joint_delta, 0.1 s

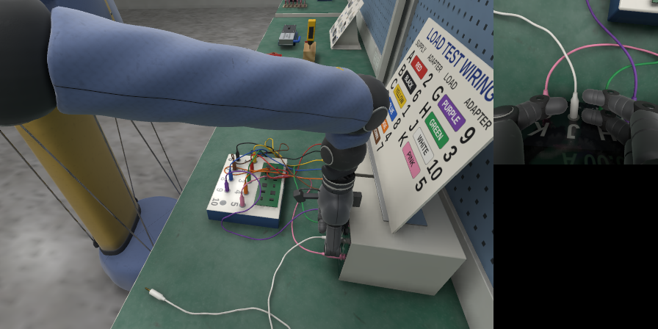R joints 74 55 -95 81 -69 -8 34, 799 -519 851, 4 -1 -100, 16 99 0, 20, tips 0 -23 158, 15 18 161, -15 20 160. Torso joints 850. Base. Camera 640 -906 1416, -5 76 -65, 100 2 -5

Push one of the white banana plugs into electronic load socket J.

R500500500500500501499499t500500500i500501499m500500500 B500500500
